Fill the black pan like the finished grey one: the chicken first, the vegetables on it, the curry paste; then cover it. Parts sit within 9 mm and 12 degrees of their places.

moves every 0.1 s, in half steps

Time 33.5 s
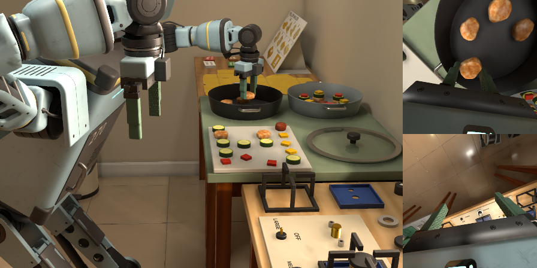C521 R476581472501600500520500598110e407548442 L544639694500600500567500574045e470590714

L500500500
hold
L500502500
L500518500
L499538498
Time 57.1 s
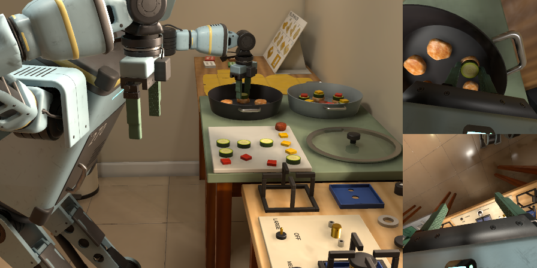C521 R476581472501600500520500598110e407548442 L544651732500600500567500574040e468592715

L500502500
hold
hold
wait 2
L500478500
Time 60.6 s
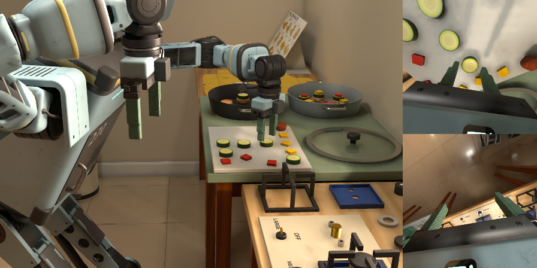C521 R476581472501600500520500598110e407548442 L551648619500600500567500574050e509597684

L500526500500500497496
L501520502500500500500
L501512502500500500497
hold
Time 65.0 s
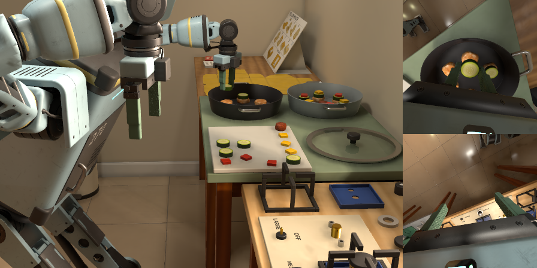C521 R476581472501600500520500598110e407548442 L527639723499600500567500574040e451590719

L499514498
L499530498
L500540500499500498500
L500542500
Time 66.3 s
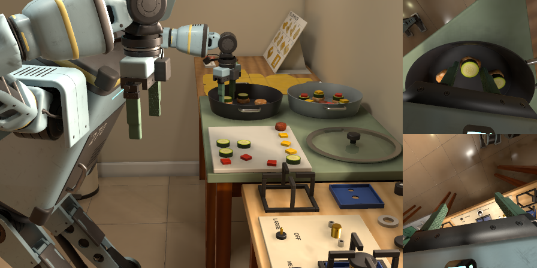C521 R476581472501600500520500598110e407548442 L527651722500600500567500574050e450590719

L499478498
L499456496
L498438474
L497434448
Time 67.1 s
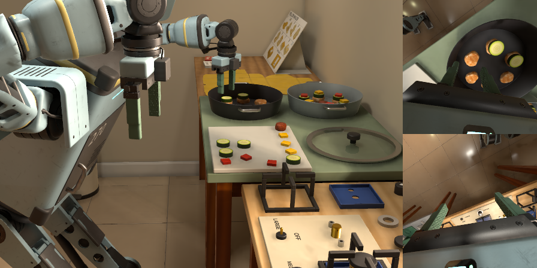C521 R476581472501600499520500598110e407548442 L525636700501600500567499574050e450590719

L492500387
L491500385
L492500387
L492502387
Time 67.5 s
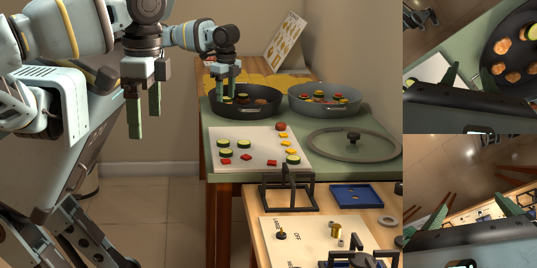C521 R476581472501600499520500598110e407548442 L523636675501600500567499574050e459590718

L492502387
L490502388
L490502388
L492504387e590502457
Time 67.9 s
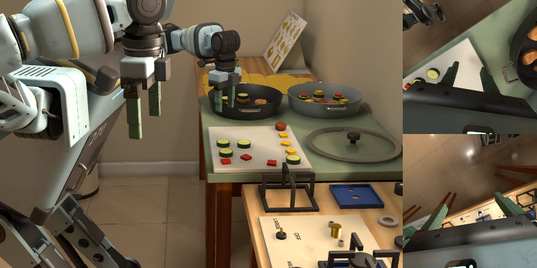C521 R476581472501600499520500598110e407548442 L521636651500600500567500574050e475591712

L492510387e591500448
L492516390e588504444
L490528398e581508438
L492538411
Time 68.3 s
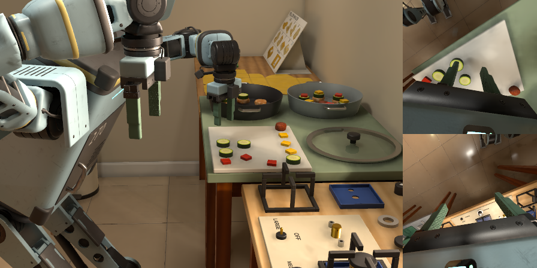C521 R476581472501600499520500598110e407548442 L519640627500600500567500574050e494592700

L495542439
L498538467
L499524488500500500500
hold
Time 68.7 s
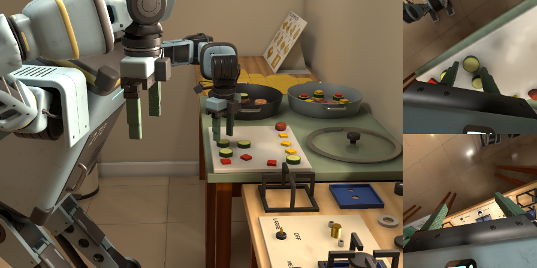C521 R476581472501600499520500598110e407548442 L518647618500600500567500574050e501596694

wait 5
L501500502
hold
hold
hold
L500512503
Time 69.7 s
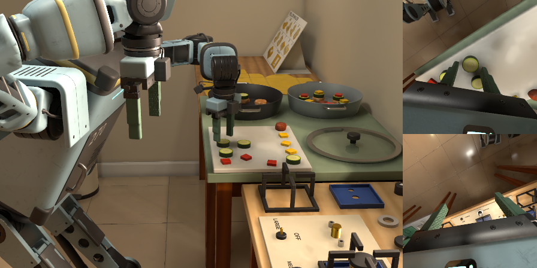C521 R476581472501600500520500598110e407548442 L518648619500600500567500574050e501596694

L500524503500500500497
L500526503
L500522500500500500497
L500512500
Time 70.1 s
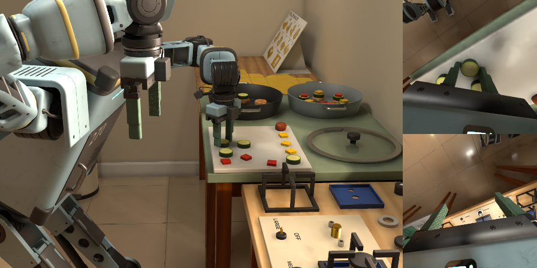C521 R476581472501600500520500598110e407548442 L518652619500600500567500574044e500598694

hold
hold
L500500500500500500497
L500500500500500500496
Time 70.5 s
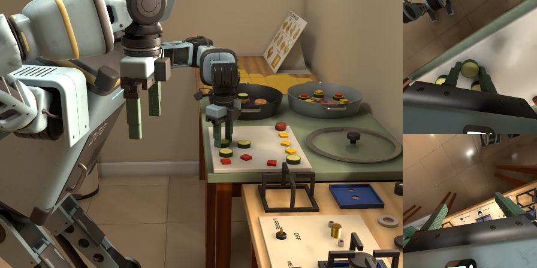C521 R476581472501600500520500598110e407548442 L518653619500600500567500574041e500598694

hold
L500500500498500501497
hold
L500500500500500500496
L500500500500500500509
hold
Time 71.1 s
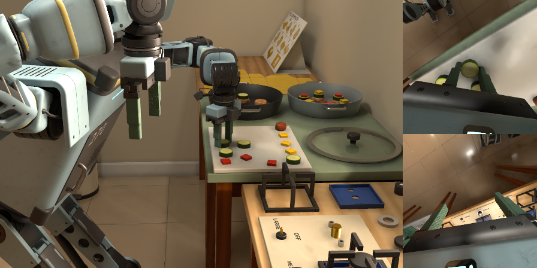C521 R476581472501600500520500598110e407548442 L518653619500600500567501574040e500598695

hold
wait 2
L500482500
L500460503
L501436512
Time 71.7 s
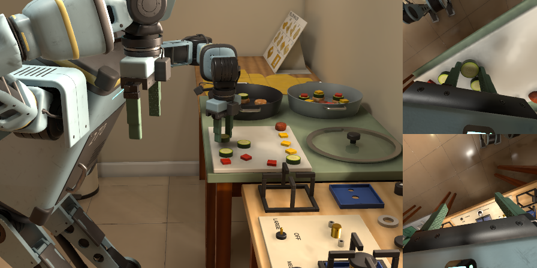C521 R476581472501600500520500598110e407548442 L518647620500600499567501574040e500597695

L503424525
L507438557
L509460587
L510482602
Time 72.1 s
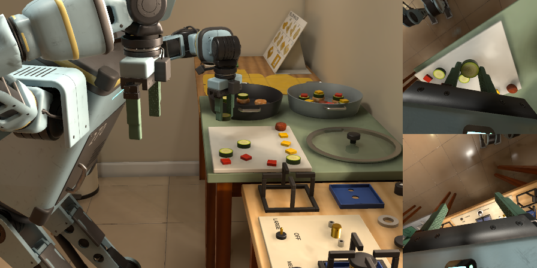C521 R476581472501600500520500598110e407548442 L520635634500600499567501574040e491592703

L509494605
L511500606503500500500
L512500605
L512500605
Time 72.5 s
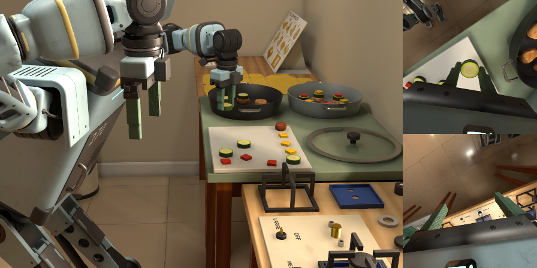C521 R476581472501600500520500598110e407548442 L522635657500600500567500574040e474591713

L511500606
L511498606
L512498605
L512500605
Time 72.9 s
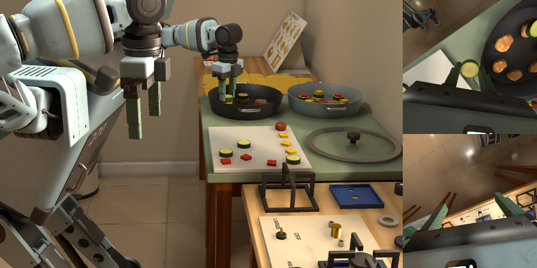C521 R476581472501600500520500598110e407548442 L525635680500600500567500574040e460590718

L511500603e463502510
L510504599e471506508
L510508589
L508514566
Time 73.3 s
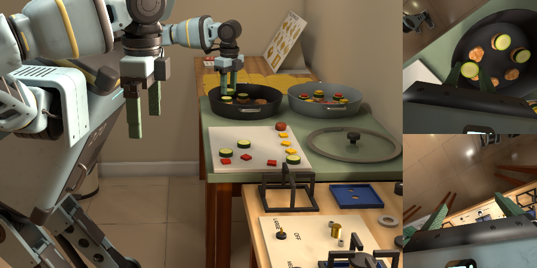C521 R476581472501600500520500598110e407548442 L527636700500600500567500574040e453590719

L503520542
L501514519
hold
hold
hold
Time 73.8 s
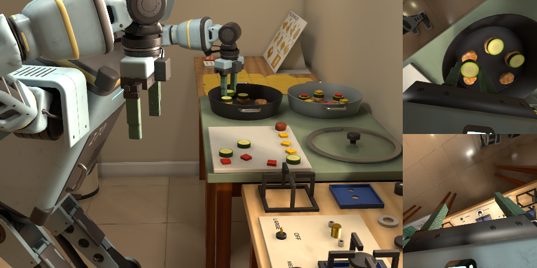C521 R476581472501600500520500598110e407548442 L528639704500600501567500574040e452590719

hold
hold
hold
L499500498
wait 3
L500514500
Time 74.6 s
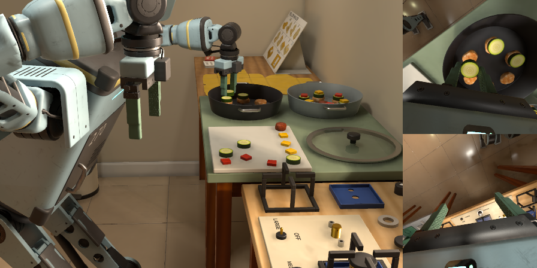C521 R476581472501600500520500598110e407548442 L528639703500600501567500574040e452590719

L502530499
L501542502
L501546502499500498500
L500538500
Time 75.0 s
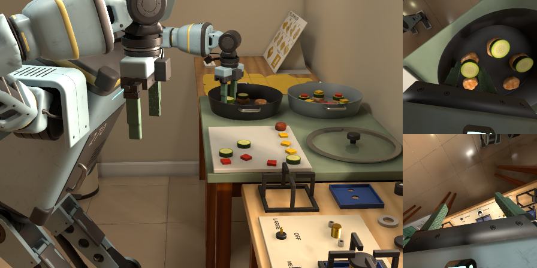C521 R476581472501600500520500598110e407548442 L528647703500600500567500574040e452590719

L500526500
L500514500
L500508500500500500510
hold
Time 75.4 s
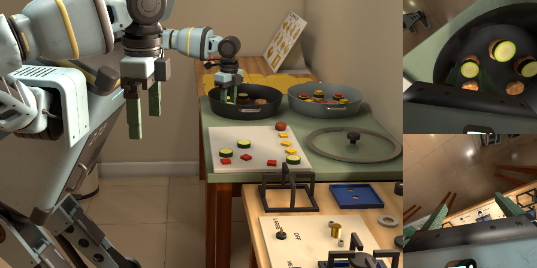C521 R476581472501600500520500598110e407548442 L528651703500600500567500574040e452590719

hold
hold
hold
hold
L502480499
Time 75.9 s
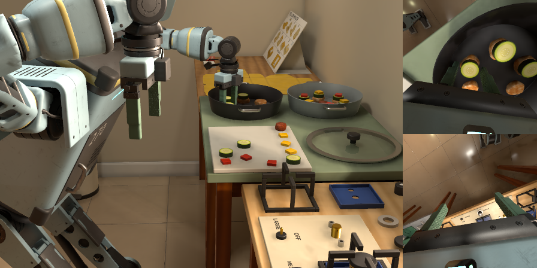C521 R476581472501600500520500598110e407548442 L528650703500600500567500574050e452590719

L501458494
L501440477
L503434456
L507452428
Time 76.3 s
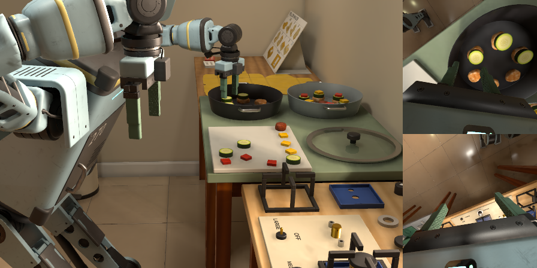C521 R476581472501600499520500598110e407548442 L528638697501600500567499574050e453590719

L508476405
L509492394
L510498391
L508502393
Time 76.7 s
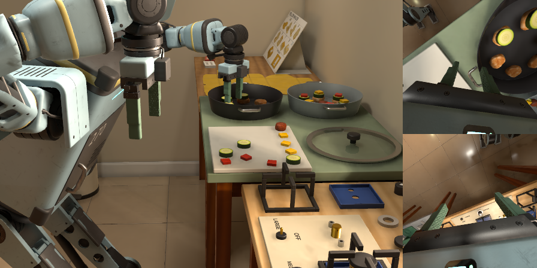C521 R476581472501600499520500598110e408548442 L530636674500600500567500574050e464590716

L508500393
L508500393e575500470
L508502393e576496465
L511504393
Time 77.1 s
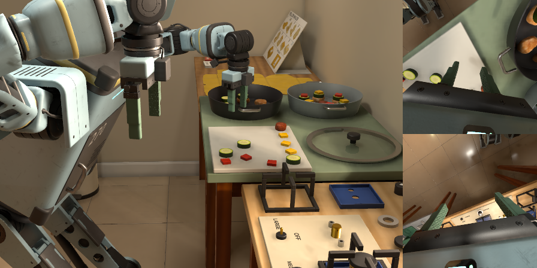C521 R476582472501600499520500598110e407548442 L532636651500600500567499574050e480591710

L508508393
L508510393
L508516395
L509528404
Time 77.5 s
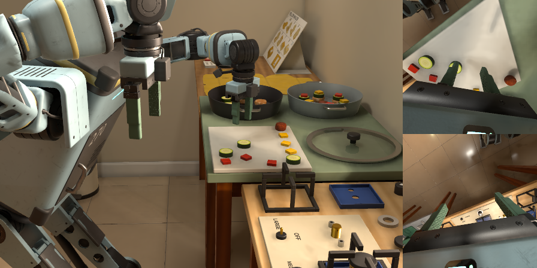C521 R476581472501600499520500598110e408548442 L533639628500600500567500574050e497593698

L507538418e553510444
L504540445
L502536472
L500524490
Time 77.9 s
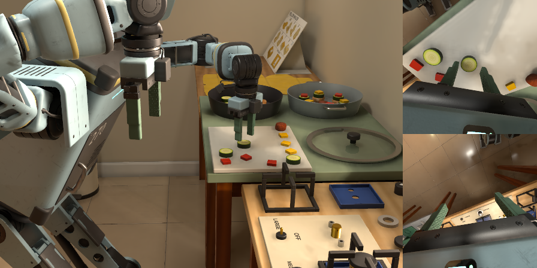C521 R476581472501600500520500598110e407548442 L534647617500600500567500574050e505595689

L500508497
hold
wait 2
L498512501
L497524500501500502497
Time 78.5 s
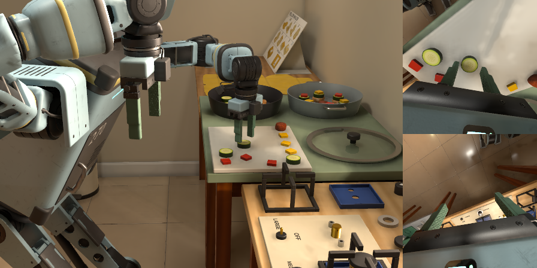C521 R476581472501600500520500598110e407548442 L534648617500600500567500574050e505596689

L497526500
L500520500500500500497
L501512502
hold
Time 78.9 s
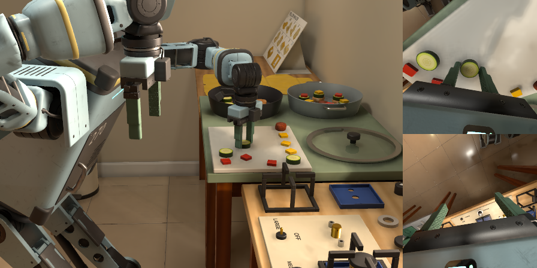C521 R476581472501600500520500598110e407548442 L534653617500600500567500574044e505598689

hold
L500500500500500500497
L499500498500500500496
hold
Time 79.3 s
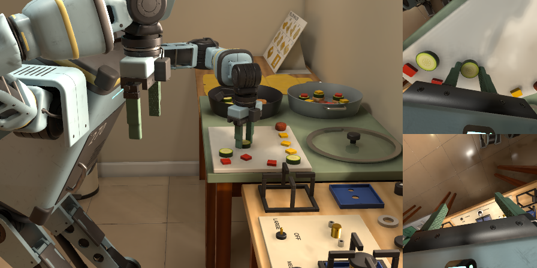C521 R476581472501600500520500598110e407548442 L534653617500600500567500574041e505598689

L498500501500500500497
hold
L500500500500500500496
L500500500500500500509
hold
L500500500
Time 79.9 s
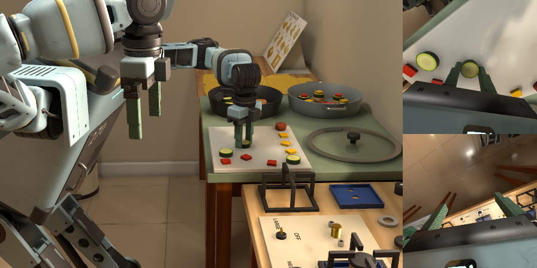C521 R476581472501600500520500598110e407548442 L534653617500600500567500574041e505598689

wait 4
L500480500
L501456502
L502432513
L504422532
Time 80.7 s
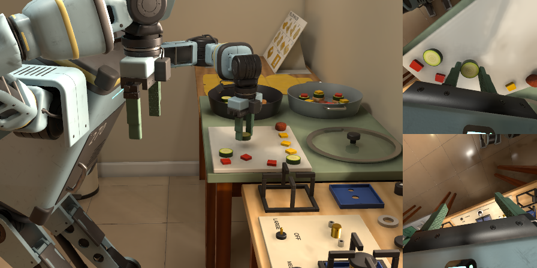C521 R476581472501600500520500598110e407548442 L534645618500600500567500574041e504595690

L508438566
L514466594e447482556
L513486607e438486558
L514496611
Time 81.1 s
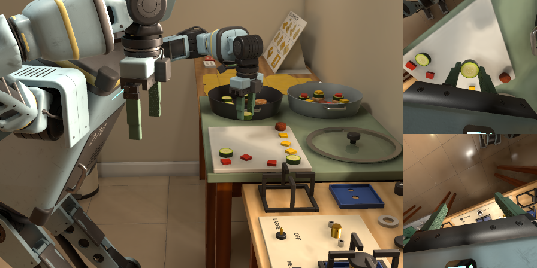C521 R476582472501600500520500598110e408548442 L536636633500600500567500574041e494591700

L516498610
L516502610
L516500610
L516500610
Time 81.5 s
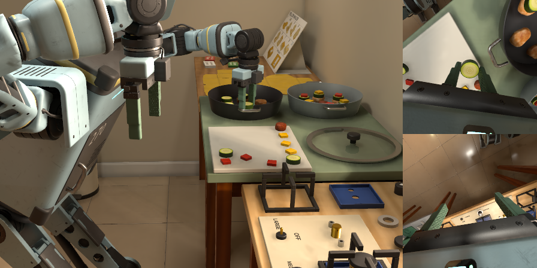C521 R476581472501600500520500598110e407548442 L540635660500600500567500574041e481591709

L514500608
L514500608
L514502604
L512508595
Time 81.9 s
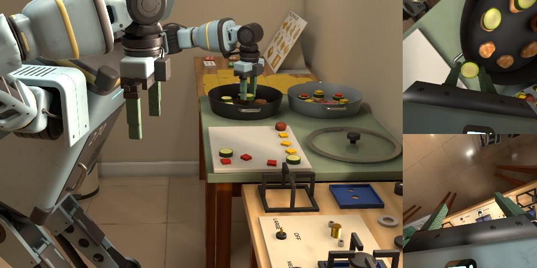C521 R476581472501600500520500598110e407548442 L543636683500600500567500574041e473591713

L509516570
L506520542
L504516519
hold
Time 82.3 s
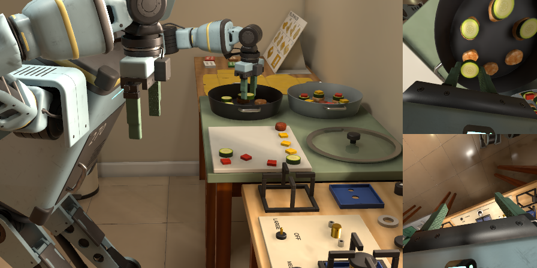C521 R476581472501600500520500598110e407548442 L545639694500600500567500574041e470591714

L500500500
hold
L500502500
L500514500
L497528500
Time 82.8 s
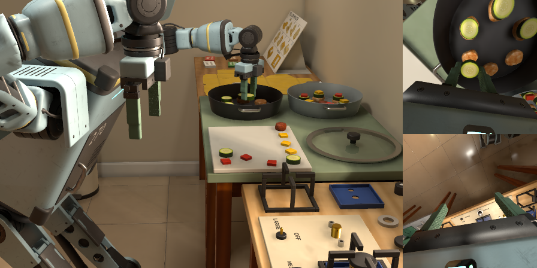C521 R476581472501600500520500598110e407548442 L545640694500600500567500574041e470592714

L496538501
L497542502
L498536501
L500526500
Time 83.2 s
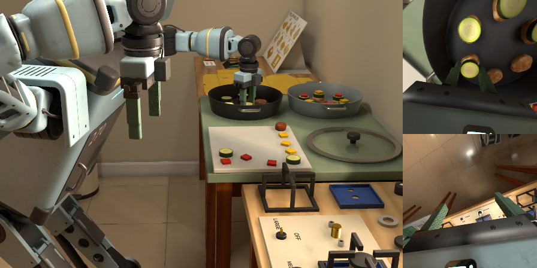C521 R476581472501600500520500598110e407548442 L544649695500600500567500574041e469592715

L500514500
L500506500497500500510
hold
L500500500500500500500
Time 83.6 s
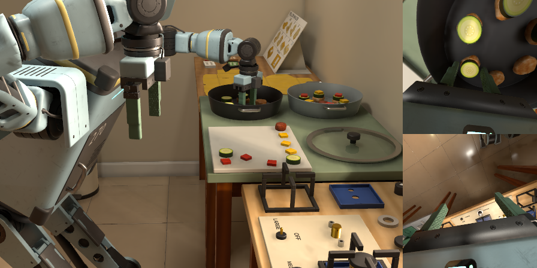C521 R476581472501600500520500598110e407548442 L544651695500600499567501574051e469593715

hold
hold
hold
L500480500
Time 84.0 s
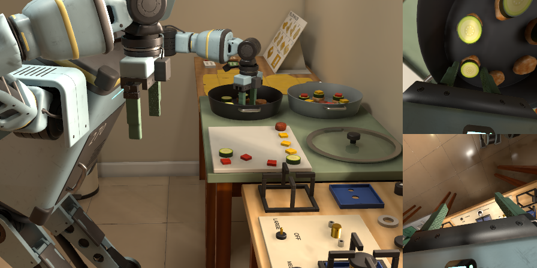C521 R476581472501600500520500598110e407548442 L544650695500600500567500574051e469593715

L499458496
L495442479
L488438457
L481452430
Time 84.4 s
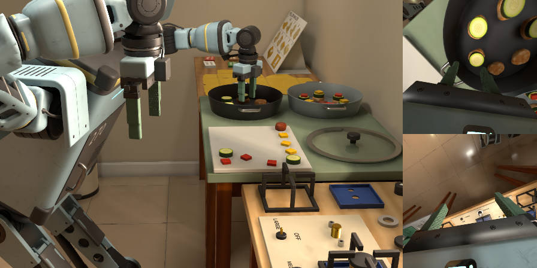C521 R476581472501600500520500598110e407548442 L542638688500600500567500574051e470591715

L476476409
L473492398
L475498397e529496489
L473500396e537494486
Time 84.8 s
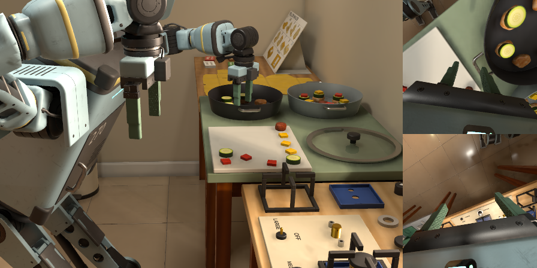C521 R476581472501600499520500598110e407548442 L537636666500600500567500574051e474591713

L473500396
L472502397
L475500397
L475502397
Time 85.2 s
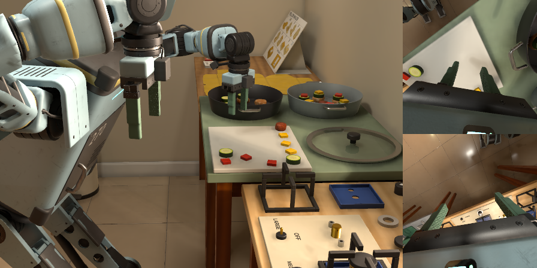C521 R476581472501600499520500598110e407548442 L531636644500600500567500574051e484591707

L473502396e563500457
L473504396500500500500e565496450
L473506396
L473512398
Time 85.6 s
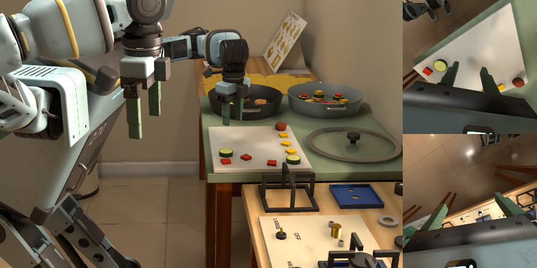C521 R476581472501600499520500598110e407548442 L525637621500600500567499574051e499591696

L474518400
L477526408
L480536421e545512435
L487540448
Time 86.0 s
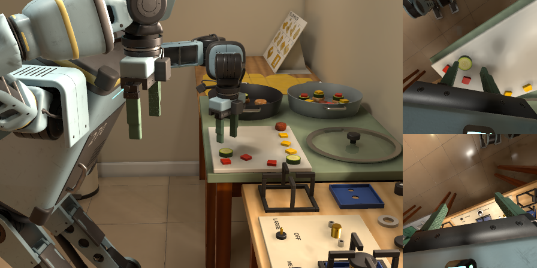C521 R476581472501600499520500598110e407548442 L520644603500600500567500574051e511594681

L494536472
L497524490
hold
hold
hold
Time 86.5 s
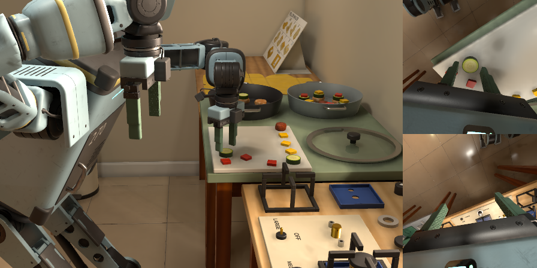C521 R476581472501600500520500598110e407548442 L519648600500600500567500574051e513597678

hold
hold
L501500502
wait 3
L500512500
L500524500500500500497
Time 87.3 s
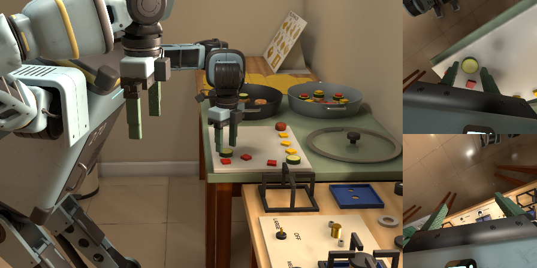C521 R476581472501600500520500598110e407548442 L519649601500600500567500574051e513597678

L498526501
L500520500
L500512500500500500497
hold
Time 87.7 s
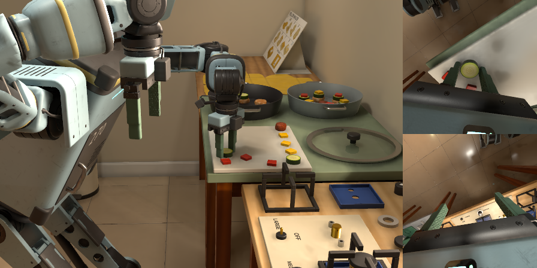C521 R476581472501600500520500598110e407548442 L519653601500600500567500574045e512599678

L500500500
L500498500500500500497
hold
L500500500500500500497
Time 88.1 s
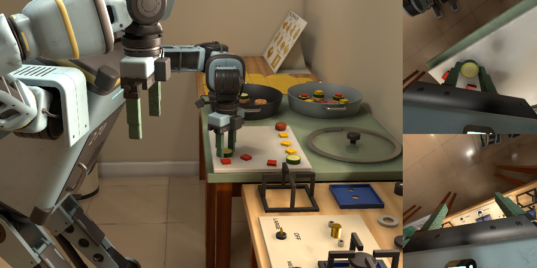C521 R476581472501600500520500598110e407548442 L519653601500600500567500574041e512599678

hold
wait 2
L500480500
L501458502
L507434512
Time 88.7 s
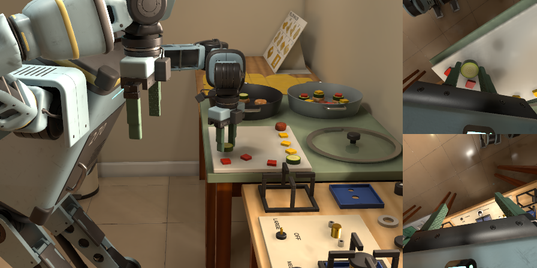C521 R476581472501600500520500598110e407548442 L519647601500600500567500574040e512597678

L511424529
L522438558
L532464585e454480566
L539484598e445486570
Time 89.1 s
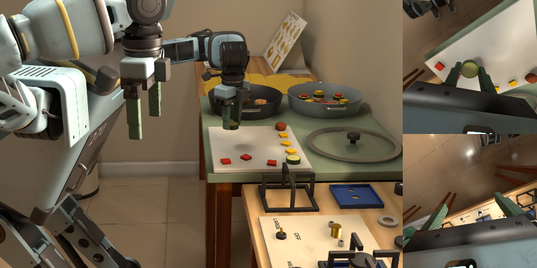C521 R476582472501600500520500598110e407548442 L524636613500600500567500574040e506591687

L540494599
L541500601
L540502602
L540500602
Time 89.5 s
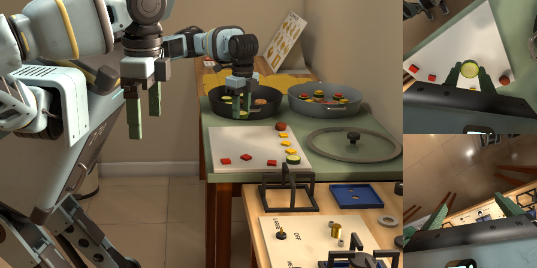C521 R476581472501600500520500598110e407548442 L534635637500600500567500574040e494591701

L539500601
L539500601
L541500601
L541500601
